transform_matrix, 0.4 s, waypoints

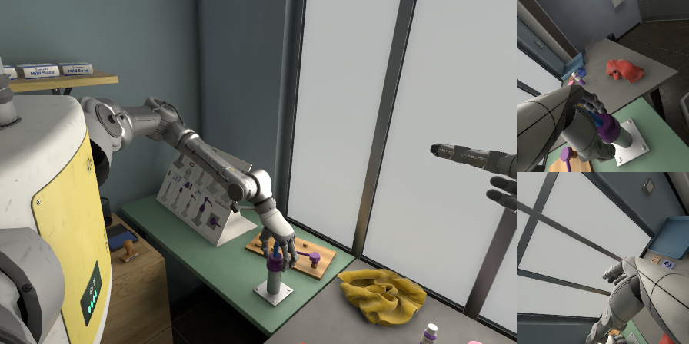R 606 -79 1451, -4 100 -9, 91 -1 -41, 104, tips 9 -10 133, 25 112 135, 7 113 135, -11 113 131. L 505 344 973, -1 1 -100, -56 83 2, 58, tips 13 -14 134, 26 -88 135, 6 -88 135, -11 -44 70. Base. Camera 238 -372 1598, 25 88 -41, 97 -26 4
right matrix: 0.404 0.914 -0.035 0.606 0.099 -0.006 0.995 -0.079 0.909 -0.406 -0.093 1.451; gripper: 0.104; thumb: 0.009 -0.010 0.133; index: 0.025 0.112 0.135; middle: 0.007 0.113 0.135; ring: -0.011 0.113 0.131
left matrix: -0.828 -0.560 -0.015 0.505 -0.561 0.828 0.010 0.344 0.007 0.016 -1.000 0.973; gripper: 0.058; thumb: 0.013 -0.014 0.134; index: 0.026 -0.088 0.135; middle: 0.006 -0.088 0.135; ring: -0.011 -0.044 0.070
base: 0.000 0.000 0.000

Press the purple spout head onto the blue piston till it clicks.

right matrix: 0.404 0.914 -0.035 0.607 0.099 -0.006 0.995 -0.079 0.909 -0.406 -0.093 1.451
left matrix: -0.234 -0.972 0.001 0.503 -0.972 0.234 -0.002 0.343 0.002 -0.001 -1.000 0.973; gripper: 0.057; middle: 0.007 -0.088 0.135; ring: -0.011 -0.044 0.072
